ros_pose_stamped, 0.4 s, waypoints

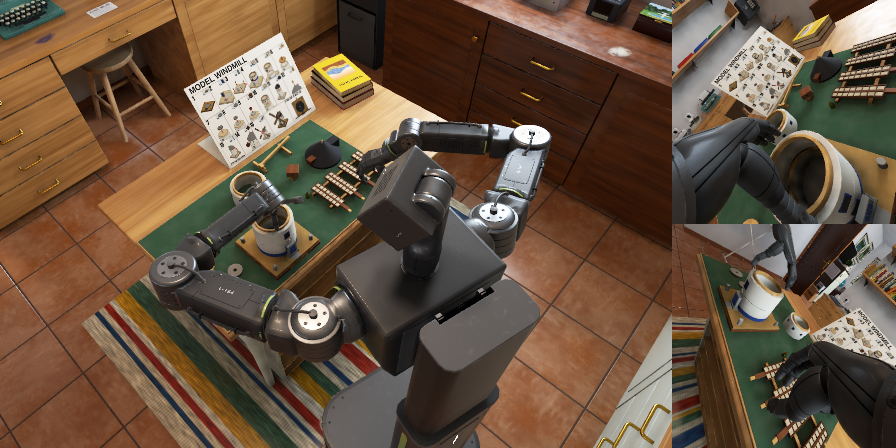R 501 -199 162, 0 0 -100, 65 76 0, 23, tips 12 21 105, 20 57 106, 5 58 106, -8 34 55, -18 33 49. L 545 103 166, 0 0 -100, -97 22 0, 81, tips 12 18 99, 18 -96 100, 3 -97 101, -11 -97 98, -24 -95 81. Base. Camera -295 353 1226, 53 -29 -80, -51 -86 -3
right_pose: {position: {x: 0.5010, y: -0.1990, z: 0.1617}, orientation: {x: 0.344, y: 0.939, z: 0.001, w: 0.000}}
right_gripper: {position: 0.0235}
right_thumb: {thumb_x: 0.0120, thumb_y: 0.0213, thumb_z: 0.1049}
right_index: {index_x: 0.0202, index_y: 0.0572, index_z: 0.1059}
right_middle: {middle_x: 0.0051, middle_y: 0.0576, middle_z: 0.1057}
right_ring: {ring_x: -0.0084, ring_y: 0.0342, ring_z: 0.0554}
right_little: {little_x: -0.0178, little_y: 0.0333, little_z: 0.0495}
left_pose: {position: {x: 0.5448, y: 0.1033, z: 0.1655}, orientation: {x: -0.623, y: 0.782, z: 0.002, w: 0.002}}
left_gripper: {position: 0.0806}
left_thumb: {thumb_x: 0.0121, thumb_y: 0.0179, thumb_z: 0.0994}
left_index: {index_x: 0.0177, index_y: -0.0962, index_z: 0.0999}
left_middle: {middle_x: 0.0028, middle_y: -0.0969, middle_z: 0.1009}
left_ring: {ring_x: -0.0105, ring_y: -0.0973, ring_z: 0.0982}
left_little: {little_x: -0.0238, little_y: -0.0950, little_z: 0.0806}
base: {forward: 0.0000, left: 0.0000, turn_left: 0.000}

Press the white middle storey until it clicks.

right_pose: {position: {x: 0.5008, y: -0.1990, z: 0.1617}, orientation: {x: 0.344, y: 0.939, z: 0.000, w: 0.000}}
right_gripper: {position: 0.0234}
right_thumb: {thumb_x: 0.0122, thumb_y: 0.0218, thumb_z: 0.1048}
right_index: {index_x: 0.0197, index_y: 0.0568, index_z: 0.1059}
right_little: {little_x: -0.0175, little_y: 0.0333, little_z: 0.0496}
left_pose: {position: {x: 0.5492, y: 0.1026, z: 0.1485}, orientation: {x: -0.623, y: 0.782, z: 0.001, w: 0.003}}
left_thumb: {thumb_x: 0.0127, thumb_y: 0.0181, thumb_z: 0.0994}
left_index: {index_x: 0.0177, index_y: -0.0962, index_z: 0.0998}
left_middle: {middle_x: 0.0029, middle_y: -0.0970, middle_z: 0.1008}
left_ring: {ring_x: -0.0105, ring_y: -0.0967, ring_z: 0.0986}
left_little: {little_x: -0.0238, little_y: -0.0951, little_z: 0.0808}
base: {forward: 0.0000, left: 0.0001, turn_left: 0.000}
